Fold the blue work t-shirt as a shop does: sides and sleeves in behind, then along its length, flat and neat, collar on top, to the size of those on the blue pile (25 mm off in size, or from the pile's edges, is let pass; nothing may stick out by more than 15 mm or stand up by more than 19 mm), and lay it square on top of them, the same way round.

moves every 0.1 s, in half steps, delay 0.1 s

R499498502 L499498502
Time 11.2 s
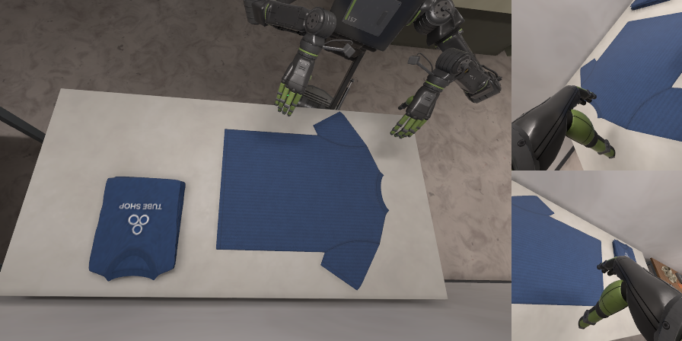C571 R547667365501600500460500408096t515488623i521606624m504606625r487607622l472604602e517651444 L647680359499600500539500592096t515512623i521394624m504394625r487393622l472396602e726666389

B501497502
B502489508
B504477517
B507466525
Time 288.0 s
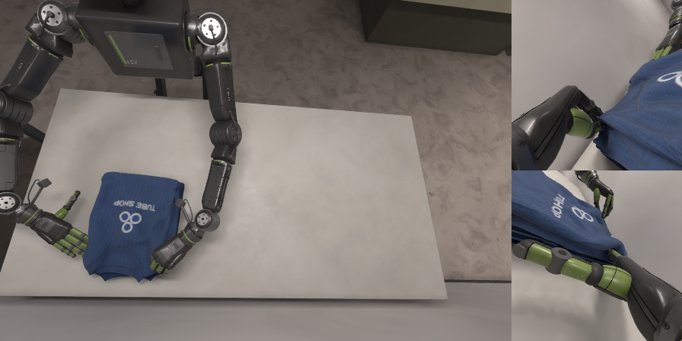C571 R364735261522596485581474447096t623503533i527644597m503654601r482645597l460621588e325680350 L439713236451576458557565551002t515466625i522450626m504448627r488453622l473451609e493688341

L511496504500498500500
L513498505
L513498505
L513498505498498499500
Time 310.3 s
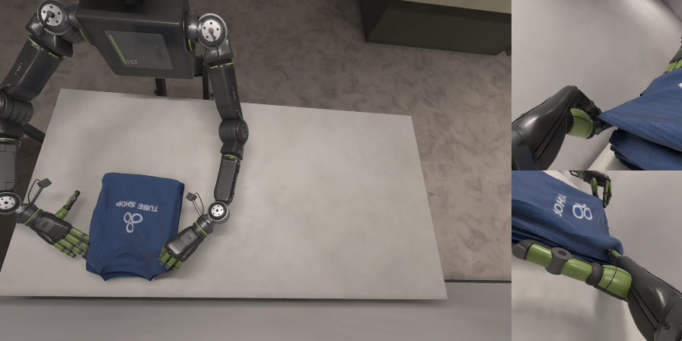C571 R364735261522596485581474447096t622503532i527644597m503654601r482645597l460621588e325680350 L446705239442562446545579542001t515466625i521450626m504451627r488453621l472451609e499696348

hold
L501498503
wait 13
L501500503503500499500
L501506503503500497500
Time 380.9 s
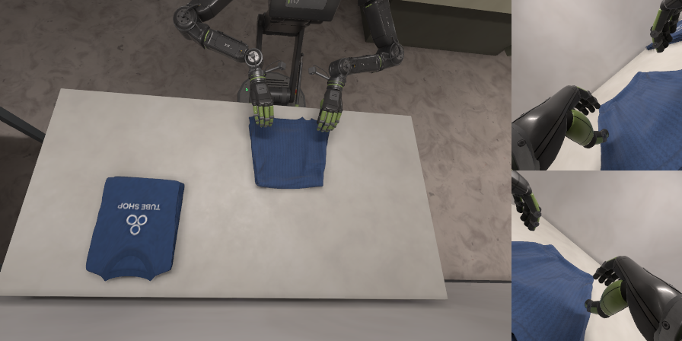C571 R529706370511583445517444419044t515517625i521576625m504576625r488577622l472579609e452679452 L584707369488583446518556581045t515483624i521424625m504423625r487423622l472421610e664694446

R502520566494500498500e483514536 L499520568494500500500
R501520562494500498500e485516535 L501520562494500500500
R500520555494500498500e491516531 L502520556493500502500
R500518549494500498500e490512528 L500518549494500500500
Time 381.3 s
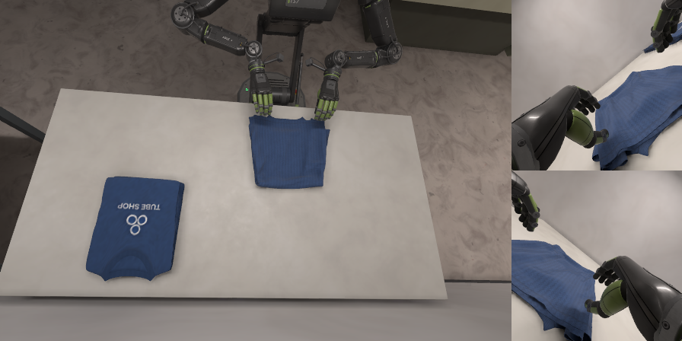C571 R529711383512580441516440422044t515517625i521576625m504576625r488577622l472579609e448683460 L584712382487580441517560578045t515483624i521424625m504423625r487423622l472421610e667699455

R501514540 L501514540496500501500
R502508524497500501500 L500508523
hold
R502500501500500500500
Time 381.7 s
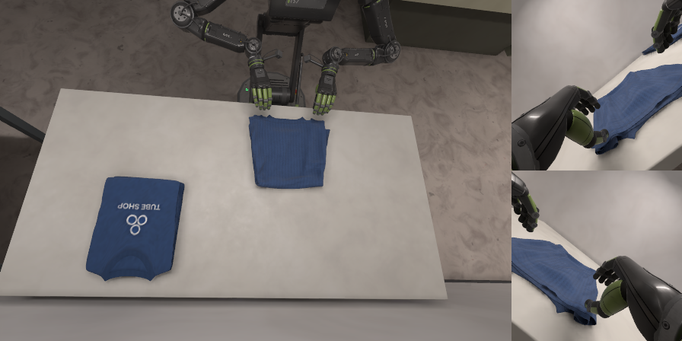C571 R529713388512579439516438423044t515517625i521576625m504576625r488577622l472579609e448684463 L583714388487579440517562577045t515483624i521424625m504423625r487423622l472421610e668702458

L502498501
R499498502 L503498503
R494504504 L509504505498500499500
R489512507498502499500 L514510507
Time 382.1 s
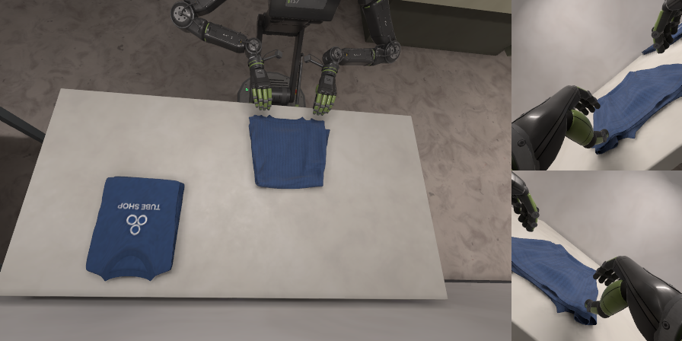C571 R528714388512579439516438423044t515517625i521576625m504576625r488577622l472579609e447684463 L584714388487579440517562577045t515483624i521424625m504423625r487423622l472421610e669702459

R487518506496502499500 L519514507497498501500
R487520506496502501500 L519514507495498502500
R487520506496502501500 L521518505496498501500
R487522506496502499500 L521518505496498501500
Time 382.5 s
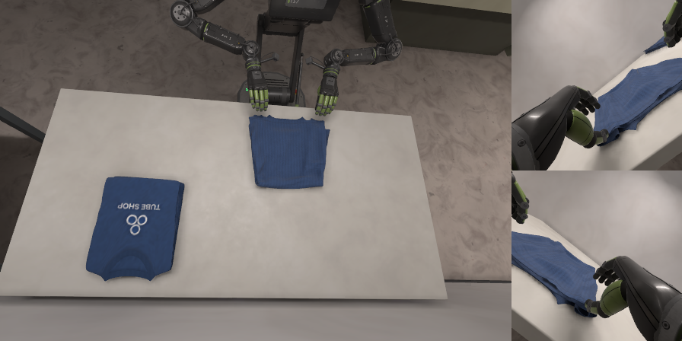C571 R525718389511577437514436425044t515517625i521576625m504576625r488577622l472579609e446685467 L588718389487577437516564575045t515483624i521424625m504423625r487423622l472421610e672702464

R490522505496502499500 L518518504496498501500e512500515
R492522504496502499500 L514518503496498501500e507500511
R495522502496502499500 L510520501496498501500e502504513
R498522499494502500500 L508520501496498501500e500508513
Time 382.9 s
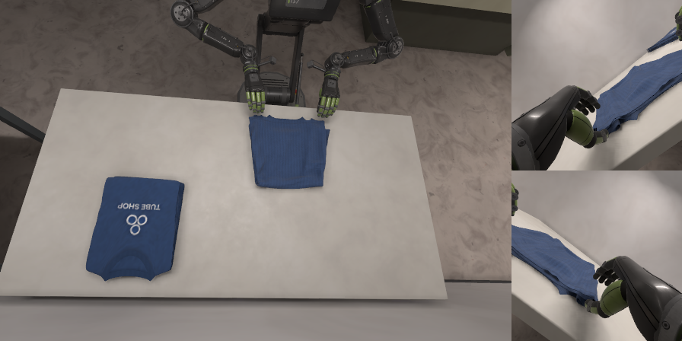C571 R523723390511575435513434426044t515517625i521576625m504576625r488577622l472579609e446687469 L592723389488575435514566573045t515483624i521424625m504423625r487423622l472421610e674702467

R501520496 L503518497496498501500e497510509
R500518494496500499500 L499518496496500501500e494508504
R498512493496500499500 L500510494496500501500
R501508492 L501508492497500501500
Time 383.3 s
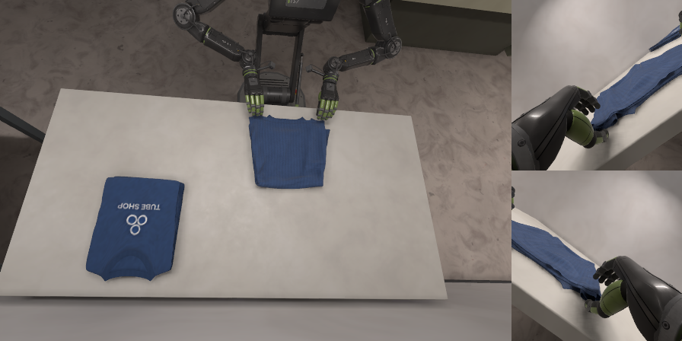C571 R523728388511572432512431429044t515517625i521576625m504576625r488577622l472579609e448690470 L592726388488573432513569571045t515483624i521424625m504423625r487423622l472421610e673704468

R501502490498500499500 L500502489497500501500
R502500488 L500500487
R500498487 L501500485
R500498487 L502500488
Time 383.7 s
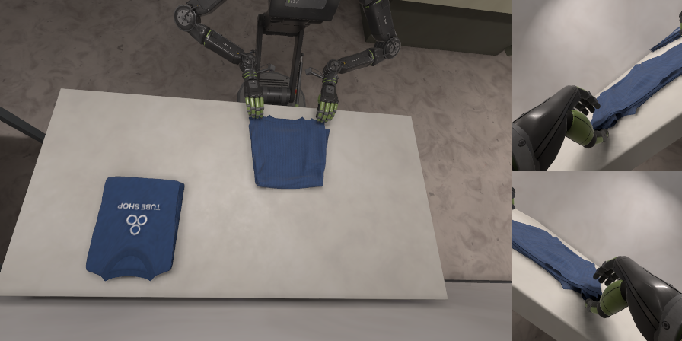C571 R523728386512572431512430429043t515518624i521576625m504576625r488577622l472579609e449691469 L592727385487572431513570571044t515482624i521424625m504423625r487423622l472421610e672704467

Rt499499500 L500500494
R501500498 L501498498
hold
Rt500498500 Lt499502501
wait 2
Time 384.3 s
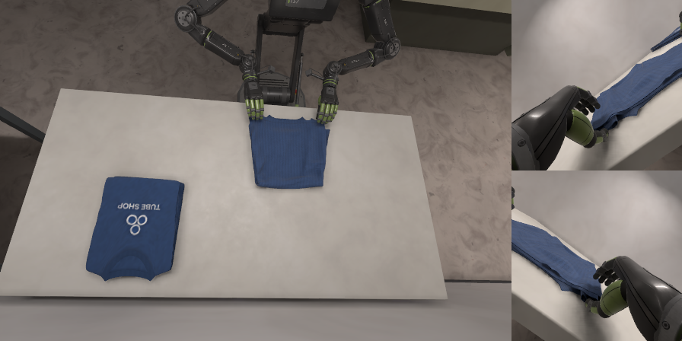C571 R523728384512572431512430429043t515518624i521576625m504576625r488577622l472579609e449691468 L592727384487572432513570571043t515482625i521424625m504423625r487423622l472421610e672704467

hold
R500500500t499497500
Lt499502500
hold
Lt499503500
Rt499496500
R501500498 L501500498
R499500496 L500500494
R501502492t499496501 L501500490
R500502487 L500502487
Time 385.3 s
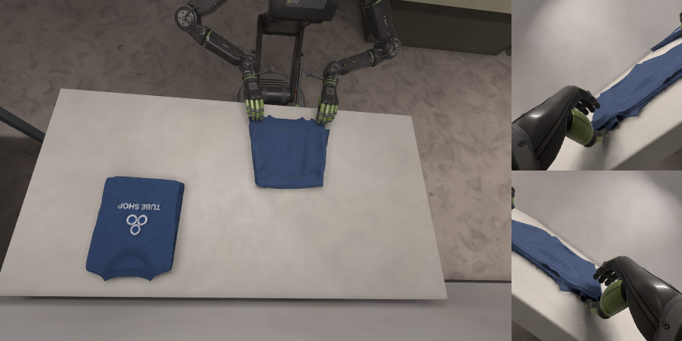C571 R523728384512572432512431429043t515518624i521576625m504576625r488577622l472579609e449691468 L592727383487572432513570571044t515482625i521424625m504423625r487423622l472421610e671704466

R500502487 L500502487t499503499
R500502487 L500502489
L501500492
Rt499495500 L499500496
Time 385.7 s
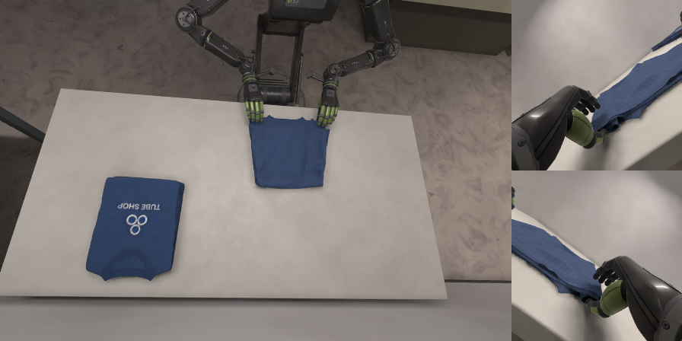C571 R523728382512572432512431429042t515519624i521576625m504576625r488577622l472579609e450691467 L592727381487572432513570571044t514483624i521424625m504423625r487423622l472421610e671704465

R501502496t499494500 Lt500503501
hold
R501502498
R501502498504500501500 L501502498504500499500t501503501
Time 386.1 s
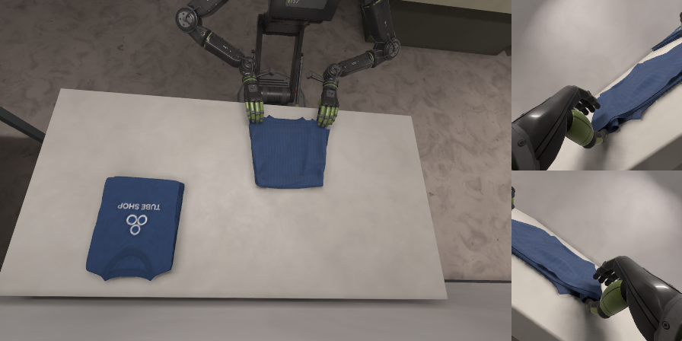C571 R523728381512572432512431429043t515518624i521576625m504576625r488577622l472579609e450691467 L592727381488572432513570571044t514483624i521424625m504423625r487423622l472421610e671704465

R501504496509500503500 L501502496509500499500
R502504494516500503500t500494501 L499502496516500497500
R502504494520500503500e499480478 L498504495520500497500t501503500
R502504494521500505500 L498502493522500497500
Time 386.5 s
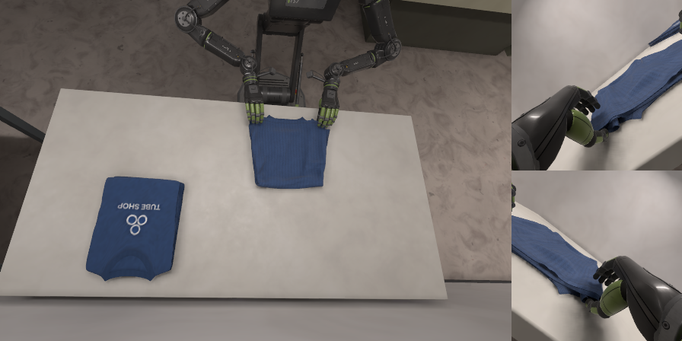C571 R523729380510579440513439422043t515518624i521576625m504576625r488577622l472579609e450689464 L592727380489579440514561578043t515482624i521424625m504423625r487423622l472421610e671702462

R502504494521500505500t500493501 L498502495523500495500
R501504496522500504500 L498502495520500497500
R501504496520498503500 L499502497518500498500e499482474
R503504499512498502500t499492500 L501500498513500498500t501504501
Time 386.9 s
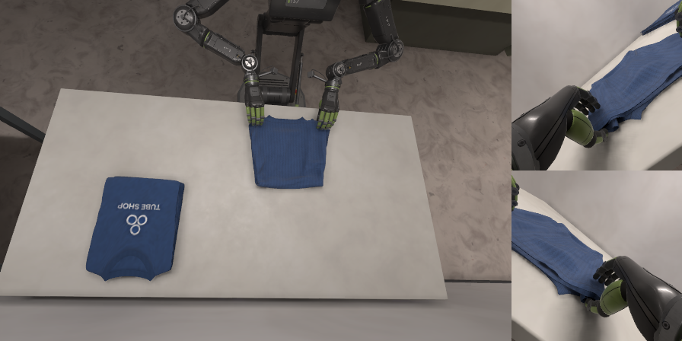C571 R523729379508588453514452413043t515518625i521576625m504576625r488577622l472579609e450685459 L592728379491588453516548586043t515482624i521424625m504423625r487423622l472421610e670698456

R501504503506500502500
Lt501505501
Rt499492500
Lt500505500
Rt500502500i500495500m500495500r500494500l500494500 Lt500496500i500504500m500505500r500505500l500503500
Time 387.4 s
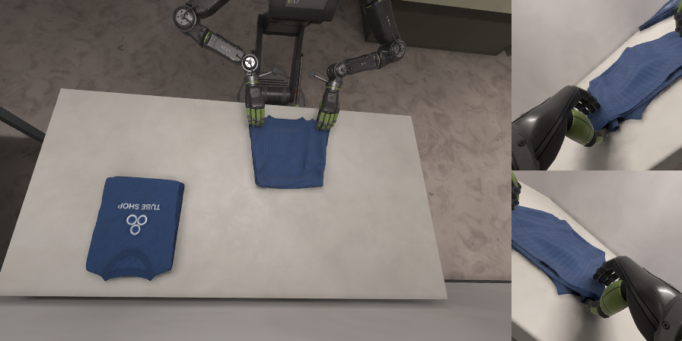C571 R523729379507589455515455412044t515517624i521576625m504576625r488577622l472579609e450684459 L592728379492589456516545588044t515483625i521424625m504423625r487423622l472421610e670697455

R501504504t500504500 L501502503498500499500t500495500
R500504506498500499500t500504500i500495500m500495500r500494500l500494500 L501502504i500504500m500505500r500505500l500503500
R501504504496500499500t500504500i500495500m500495500r500494500l500494500 L501500504496500501500t500495500i500504501m500505500r500505500l500504500
R501502504496500501500t500503500i500495500m500495500r500494500l500495500 L501500504t500495500i500504501m500505500r500505500
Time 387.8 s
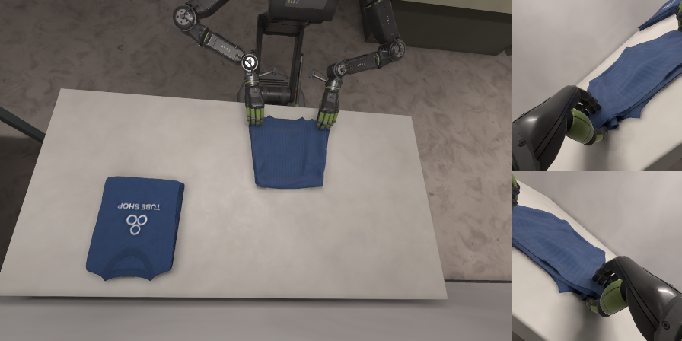C571 R523730380508589454514454412032t515523624i521570625m504570625r488569622l472571609e450685459 L591729380492589454516546587033t515477625i521429625m504430625r487429622l472425610e670698456

R501502504496500501500t500503500i500495500m500495500r500494500l500495500 L501500504496500501500t500495500i500505500m500505500r500505500l500504500
R501502504496500499500t500503500i500495500m500495500r500494500l500495500 L501500504496500501500t500495500i500507500m500505500r500505500l500504500
R501502504496500499500t500503500i500495500m500495500r500494500l500495500 L502500505496500501500t500494500i500507500m500505500r500505500l500505500
R501502504494500500500t500503501i500495500m500494500r500494500l500495500 L502500505496500501500t500495500i500507500m500505500r500505500l500506500
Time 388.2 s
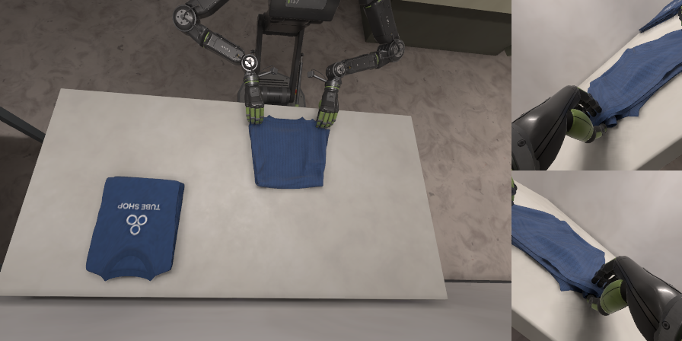C571 R523731381508588452514452414021t515527624i521563625m504564626r487561622l472564609e449686460 L592729380491587452516549586020t516471625i521436626m504436626r488436622l472431610e671699457

R501502504t500503501i500495500m500494500r500494500l500495500 L501500504496500501500t499494500i500507500m500506500r500505500l500506500
R501502504496500499500t500503501i500495500m500494500r500494499l500495500 L501500504t499494500i500507500m500506500r500505500l501506500
R501502504496500499500t500505500i500494500m500494500r500494499l501495500 L501500504497500501500t500494499i500507499m500506499r500505500l501506500
R501502504496500499500t500505500i500494500m500494499r500494500l501495500 L501500504495500502500t500493499i500508499m500506499r500506500l500506500
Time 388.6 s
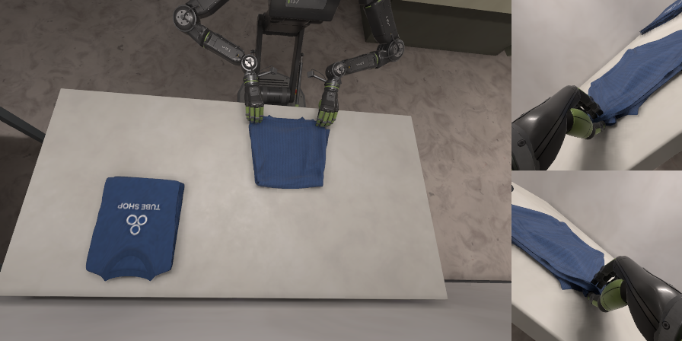C571 R523731381508586450514449415010t515533625i521558626m504557626r487554621l472558609e449687462 L592729381491586450516551585007t515465625i521443626m504443626r487442622l473439610e671699458

R501500503496500499500t500505500i500494500m500493499r500495500l500495500 Li500508499m500506500r500506500l500506499
R499500502496500501500t500505500i500493499m500493499r500495500l500495500 L501498503498500499500t500494500i500508499m500505500r500506500l500506499
Rt500507499i500492498m500494499l500495500 L501498503498500499500t500498499i500508497m500506499r500506500l500506500
Rt500505499l500495500 Li500504499m500507499r500505500
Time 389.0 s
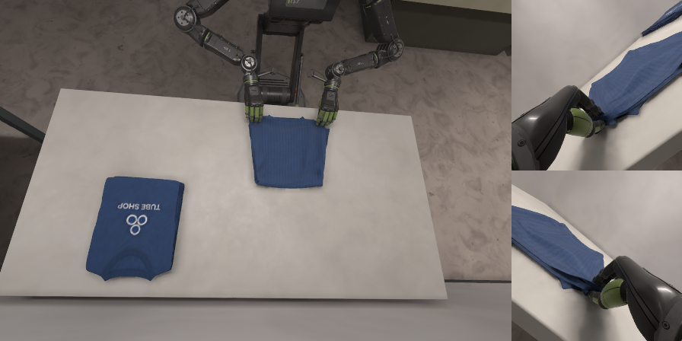C571 R523731381509585447514447417003t515535625i521553626m503553627r487548622l472552609e449687462 L592729381491585448516553583003t515465626i522447626m504447627r487449622l472446609e671700459

Rt500512496i499492497 Lt501489497i499507498m500503498l500505500
Rt501520493i499488496m501493497 L500498500t502480494i498510496m500504497
Rt502525491i499486495m501492496 Lt503473491i498514495m501505496
Lt503474490i499515494m501507496
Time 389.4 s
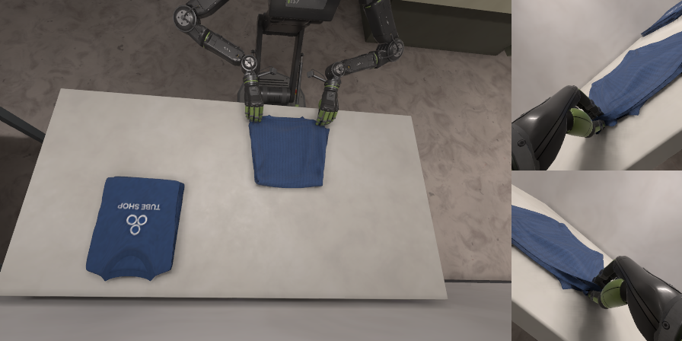C571 R523731381508585447514447417001t515536625i522552626m503552627r487548622l472548609e449687462 L592729381491585448516553583001t514463625i521447626m504447626r487452622l472451609e671700459

Rm501491496
Rt502525491i497486495
Li496515494
Rm501490495
L499500502
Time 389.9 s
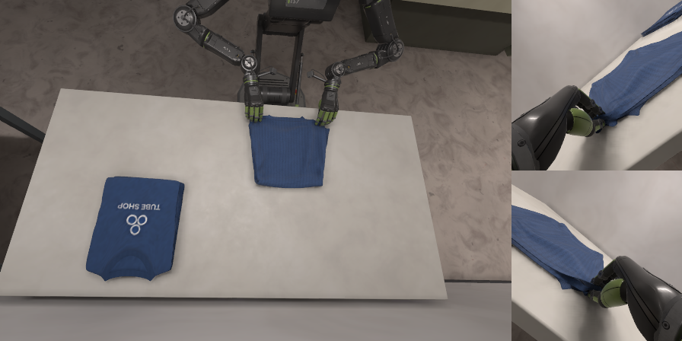C571 R523731381508585447514447417001t516536626i525551626m503553627r487548622l472548609e449687462 L592729381491585448516553583001t515462625i522447627m504446626r487452622l472451609e671700459

hold
Rt501526490 L500500500
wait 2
R502488507 L502486507
R502474511 L500474513
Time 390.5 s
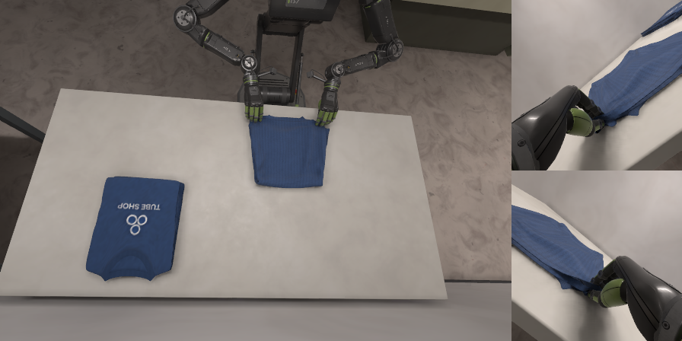C571 R523731382508585447514447417001t516536626i525551626m502553627r487548622l472548609e449687463 L592729381491585448516553583001t514462625i521447627m504446626r487452622l472451609e671700459

R502462513 L499464515
R501456515 L501458515
R500450513e489474496 L502452511
R500448506e490470492 L500448506
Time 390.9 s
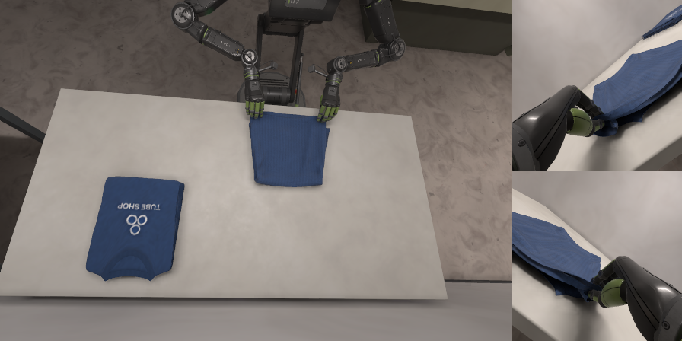C571 R523723384509585448514447416001t516536625i525551626m502553627r487547622l472548609e447683463 L592722384490585448516553583001t514462625i521447627m504446626r487453622l472451609e672698458

R500444500502500501500 L499444502502500501500
R501440496504500499500 L501440498504500499500e501472473
R500438494504500501500 L500438494504500499500e501468468
R501440492504500501500 L500438489504500499500
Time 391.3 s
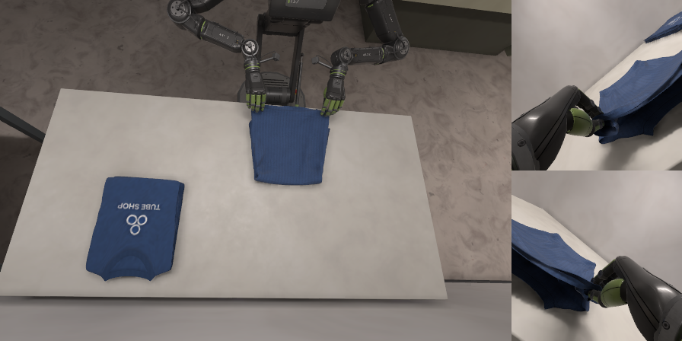C571 R523711384508586449514449415001t516536625i525551626m502553627r487547622l472548609e446677460 L592710383491586449516551584001t514462625i521447627m504446626r487453622l472451609e673692453

R501442490506500502500 L500444487506500500500
R501446485508500503500 L501448485506500500500
R502452482506500500500 L500452483507500498500
R501458479506500500500 L500456481507500498500
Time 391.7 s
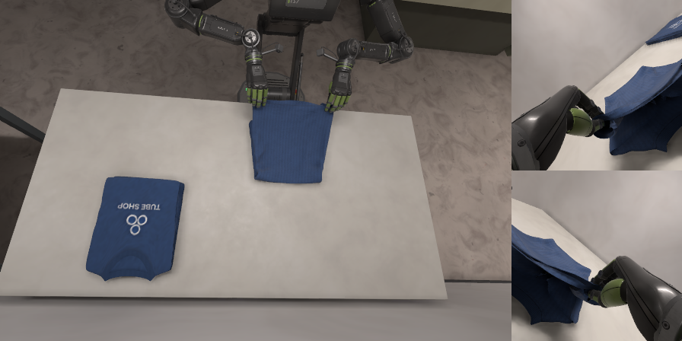C571 R523698380508588454514453413001t516536625i525551626m502553627r487547622l472548609e446672456 L592697380492588454516547587001t514462625i521447626m504446626r487453622l472451609e671686447

R500462481 L500462481504500499500
R501468485504500501500 L502470484503500499500
R501482492 L501482492502500501500
L501492498
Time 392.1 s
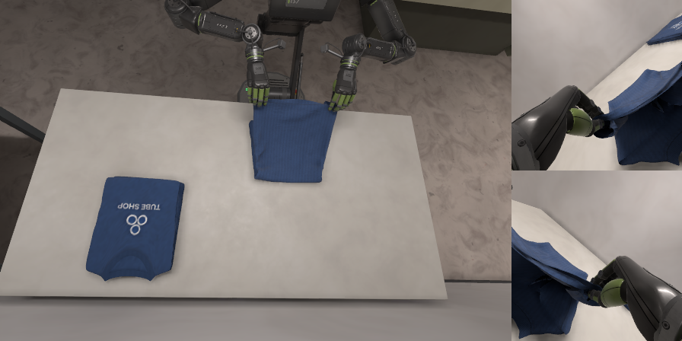C571 R523692377507590457515456411001t516536625i525551626m502553627r487547622l472548609e447669452 L592691376492590457517544588001t514462625i521447626m504446626r487453622l472451609e670683443

hold
hold
R500496500 L502496501
R502484488504500501500 L504486489503500499500
R507470473506500502500 L506472472507500498500
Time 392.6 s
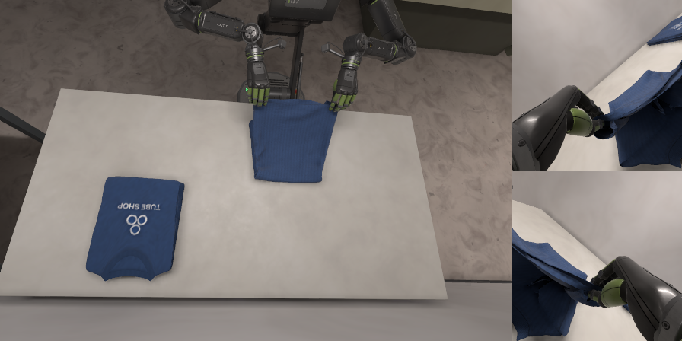C571 R523692376507590457515457411001t516536625i525551626m502553627r487547622l472548609e448668451 L592690376492590457517544588001t514462625i521447626m504446626r487453622l472451609e669682442

R510462459510500501500 L508462458511500500500e488464473
R513460452512500502500 L511458451511500498500e487458470
R513458445512500502500 L512458447511500498500
R514460443512500502500 L512462443513500498500
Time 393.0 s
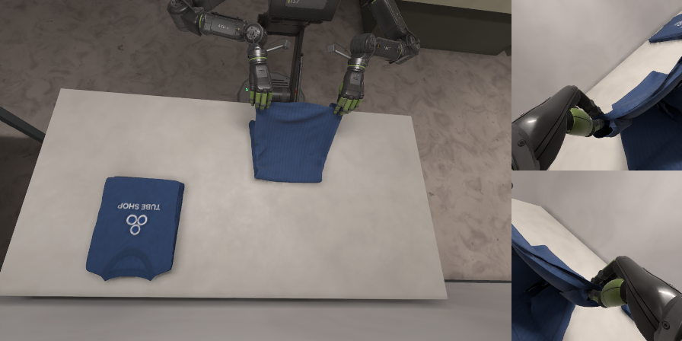C571 R525684367506593465515464408001t516536626i525551626m502553627r487547622l472548609e454664442 L593683366494593464517536592001t514462625i521447626m504446626r487453622l472451609e666674436

R512464441511500504500e542472453 L512466441513500498500
R512468441509500503500e543468456 L512470441511500498500
R512474449508500501500e540478463 L512476449509500499500
R510482459508500501500 L510482459506500500500
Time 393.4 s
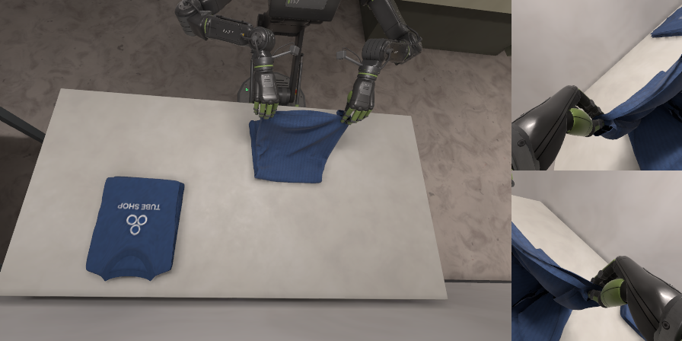C571 R528677353504596473516473405001t516536626i525551626m502553627r487547622l472548609e463658433 L596676353495596474518526595000t514462625i521447626m504446626r487453622l472451609e660667430

R505488479 L505488479
R502494494 L501494496
hold
hold
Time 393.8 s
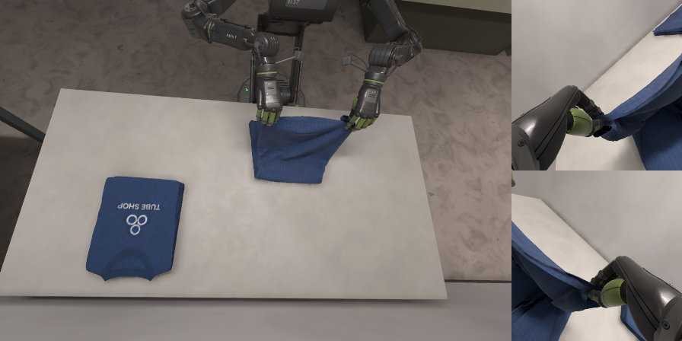C571 R528676349504597476516476404001t516536626i525550626m502552627r487547622l472548609e466657431 L597675348495597476518524595000t514462625i521447626m504446626r487453622l472451609e658665428

hold
L502500501
B502500500
B507500500
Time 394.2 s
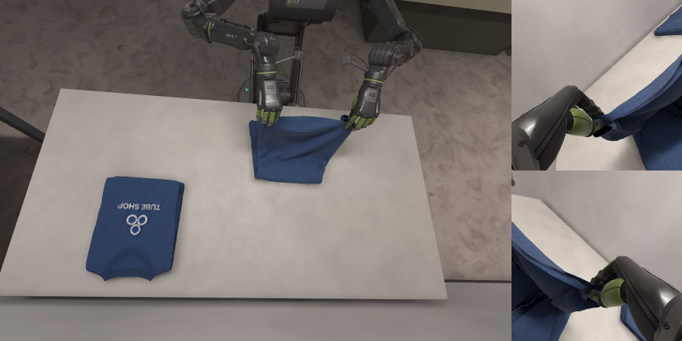C571 R528676349504597476516476404001t516536626i525550626m502552627r487547622l472548609e466657430 L597675348495597476518525595000t514462625i521447626m504446626r487453622l472451609e658666428

B514499500
B522498500
B529498499
B536498499
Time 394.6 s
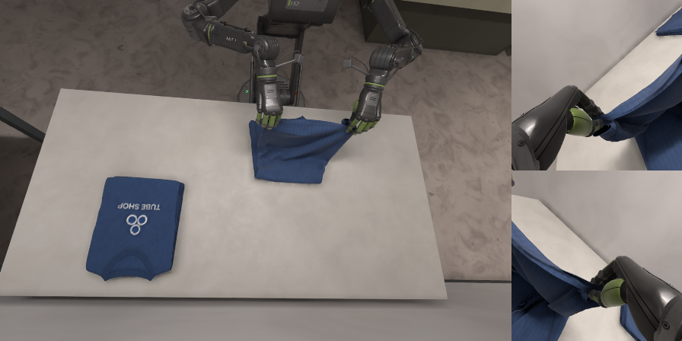C571 R528676342504597476516475404001t516536626i525550626m502552627r487547622l472548609e466657421 L597674342495597476518525595000t514462625i521447626m504447626r487453622l472451609e658666419

B541497499
B545496500
B549496500
B552497499
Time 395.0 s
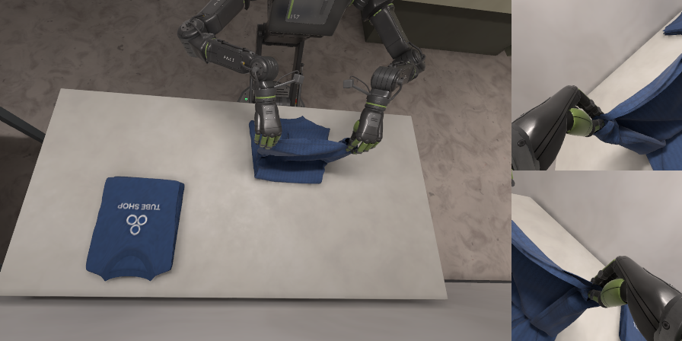C571 R527676323504597476516476404001t516536626i525550626m502552627r487547622l472548609e464657402 L595675322495597476518525595000t514462625i521447626m504447626r487453622l472451609e656666399

B554497499
B555496499
B555496499
B553496499
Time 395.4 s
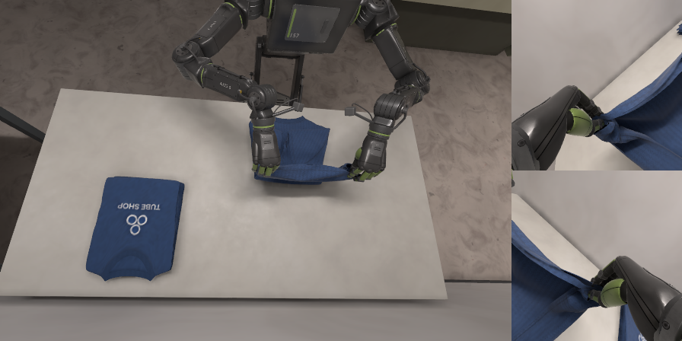C571 R525676299504597476516476404001t516536626i525550626m502552627r487547622l472548609e463657378 L594675298495597476518525595000t514462625i521447626m504447626r487453622l472451609e655666375

B551496500
B548497500
B543497499
B538497499
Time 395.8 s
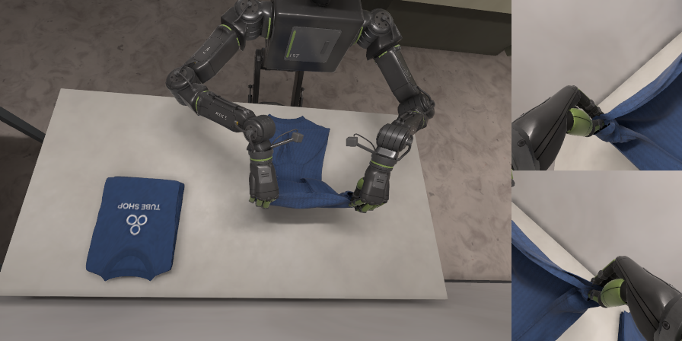C571 R523676277504597476515476404001t516536626i525550626m502552627r487547622l472548609e461657357 L592675276495597476518524595000t514462625i521447626m504447626r487453622l472451609e654666354

B532498500
B526499500
B519499499
B511499499
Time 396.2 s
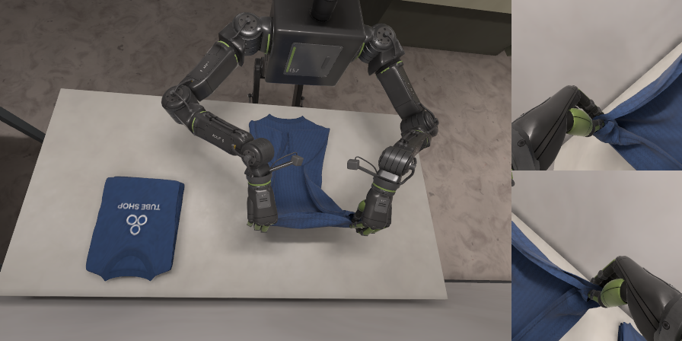C571 R523676264504597476515476404001t516536626i525550626m502552627r487547622l472548609e461657345 L591675263495597476518524595000t514462625i521447626m504447626r487453622l472451609e653666342

hold
hold
hold
hold
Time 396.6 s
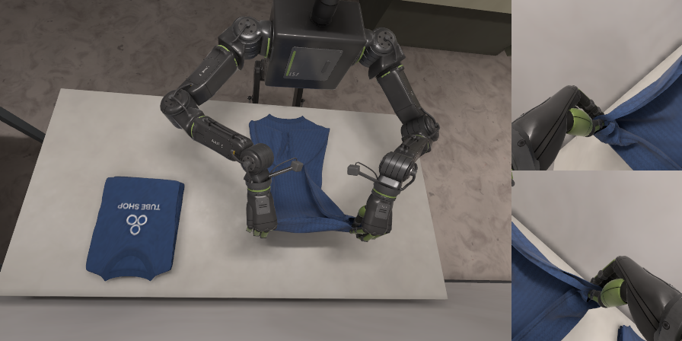C571 R522676263504597476515475404001t516536626i525551626m502552627r487547622l472548609e460657345 L591674262495597476519525595000t514462625i521447626m504447626r487453622l472451609e653666341

hold
hold
hold
hold
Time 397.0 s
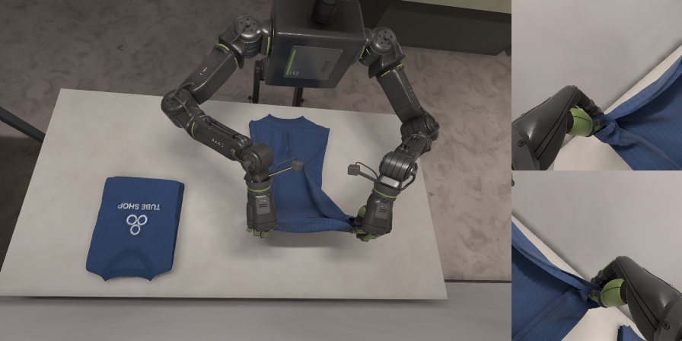C571 R522676262504597476515476404001t516536626i525550626m502552627r487547622l472548609e461657344 L591675261495597476518524595000t514462625i521447626m504447626r487453622l472451609e653666341

hold
hold
hold
R501510490 L501510492
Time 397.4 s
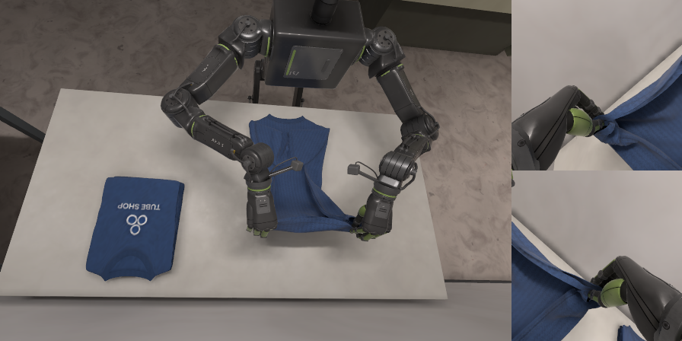C571 R522676262504597476515476404001t516536626i525550626m502552627r487547622l472548609e461657344 L591675261495597476519525595000t514462625i521447626m504447626r487453622l472451609e653666341

R501522479 L500522481
R501530473498500499500 L500530475498500499500
R500532470 L501532473
R501536468497498501500 L502538471497498501500
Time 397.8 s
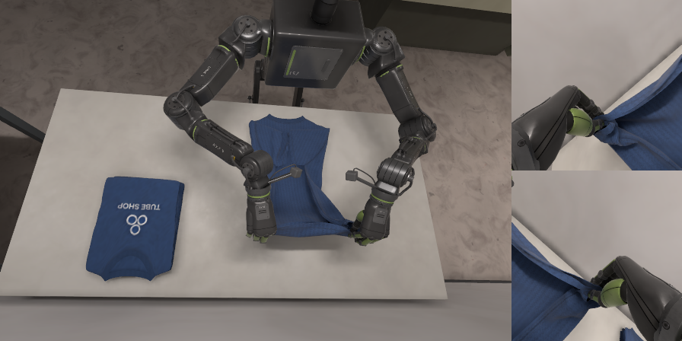C571 R522681257504597476515475404001t516536626i525551626m502552627r487547622l472548609e463660343 L591680256495597475519525595000t514462625i521447626m504447626r487453622l472451609e651668340

R501538466496498501500 L501540466
R500544464 L502544465496498501500
R501546462496500499500 L501548466
R501548462 L501550466496500501500
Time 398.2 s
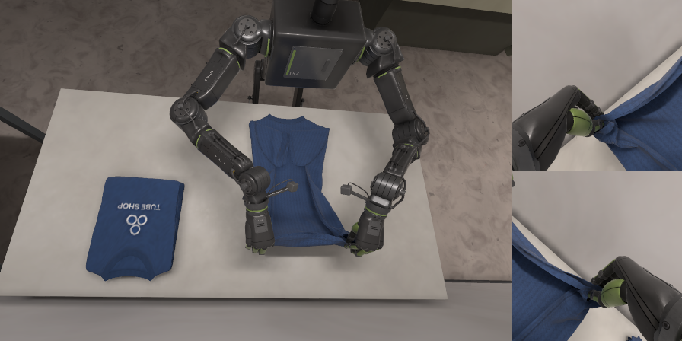C571 R522691249504596474516474405001t516536626i525551626m502552627r487547622l472548609e467665341 L591690248495596474517527595000t514462625i521447626m504447626r487453622l472451609e647672339

R502550465496500501500 L501552466496500501500
R501554466494500500500 L504554465494500500500
R501554466492500497500 L501554466494500500500
R501554468494500498500e529518491 L501556468494500500500
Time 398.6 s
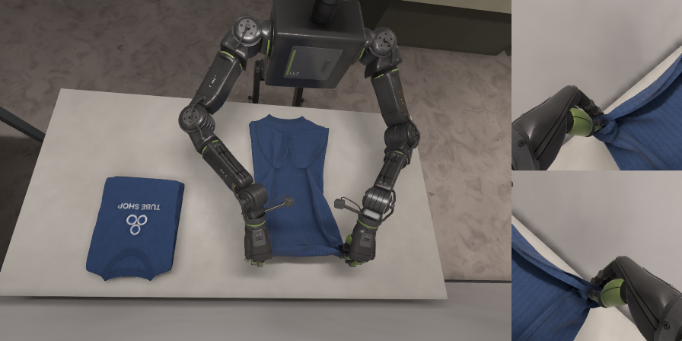C571 R522703240505596471516470406001t516536626i525551626m502552627r487547622l472548609e473671340 L591702240495595471517530594000t514462625i521447626m504447626r487453622l472451609e642677339

R502552469494500500500 L500554470493500502500
R502550471494500500500 L503552473493498502500
R502548475494500500500 L502548475
R501542479494500498500 L500544481496500501500
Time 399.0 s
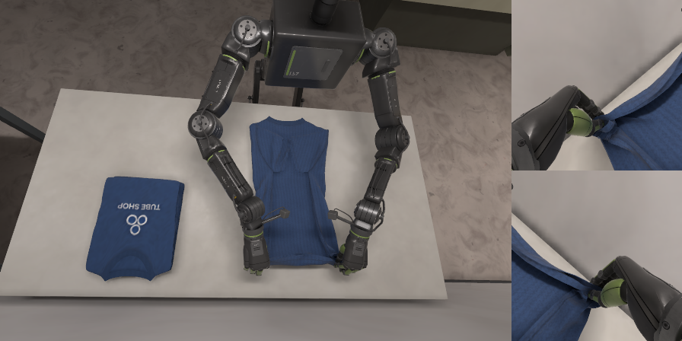C571 R522715233505594467516467407001t516536626i525551626m502552627r487547622l472548609e480675338 L591714232494594467517534593000t514462625i521447626m504446626r487453622l472451609e635681338

R500540483496500499500 L500542483496500501500
R499536485496500501500 L501538485496500501500
R500532487496500501500 L500532487
R501528490 L501528490
